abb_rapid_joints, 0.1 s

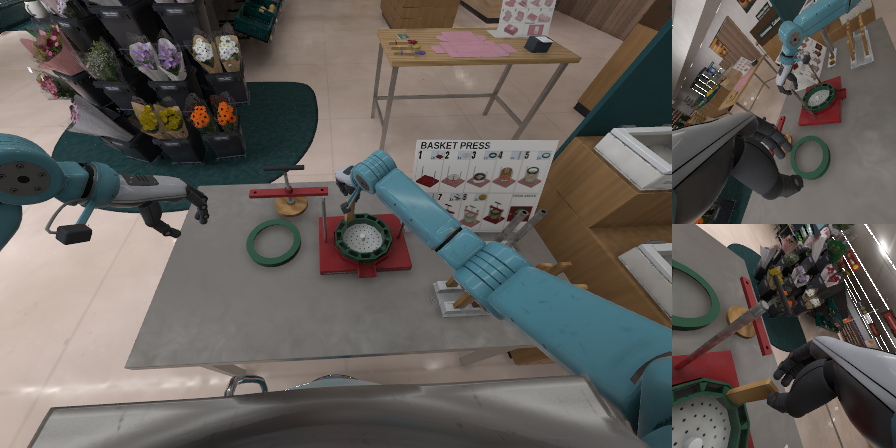R joints 46 7 -43 71 14 -61 6, 609 -74 177, 18 -19 -96, 86 51 6, 19, tips 16 30 124, 24 64 126, 7 65 125. L joints 27 58 -15 121 74 -77 -7, 416 271 312, 0 0 -100, -70 71 0, 35, tips 15 -22 124, 24 -72 125, 7 -72 125. Torso joints 407. Base. Head -3 53. Camera 112 -4 696, 60 -3 -80, -5 -100 0
T_ROB_R: MoveAbsJ [45.9,7.4,-43.1,71.3,13.8,-61.0,5.7], vmax, fine, tool0;
T_ROB_R: g_MoveTo 19.4;
T_ROB_R: Set_thumb [15.5,30.0,124.4];
T_ROB_R: Set_index [24.1,64.2,125.6];
T_ROB_R: Set_middle [6.8,64.6,125.3];
T_ROB_L: MoveAbsJ [26.5,58.4,-15.5,121.3,74.0,-76.6,-7.1], vmax, fine, tool0;
T_ROB_L: g_MoveTo 35.3;
T_ROB_L: Set_thumb [14.6,-21.6,124.1];
T_ROB_L: Set_index [23.8,-72.2,125.2];
T_ROB_L: Set_middle [6.5,-71.5,125.1];
Set_torso [407.3];
Set_base [0.0,0.0,0.0];
Set_head [-2.9,52.9];

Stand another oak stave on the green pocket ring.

T_ROB_R: MoveAbsJ [45.0,12.1,-41.7,77.8,21.5,-63.0,-0.1], vmax, fine, tool0;
T_ROB_R: g_MoveTo 23.1;
T_ROB_R: Set_thumb [15.5,25.7,124.4];
T_ROB_R: Set_index [24.1,68.1,125.6];
T_ROB_R: Set_middle [6.8,67.9,125.3];
T_ROB_L: MoveAbsJ [26.6,58.3,-15.5,121.4,73.9,-76.6,-7.0], vmax, fine, tool0;
T_ROB_L: Set_thumb [14.7,-21.5,124.1];
T_ROB_L: Set_middle [6.4,-72.3,125.3];
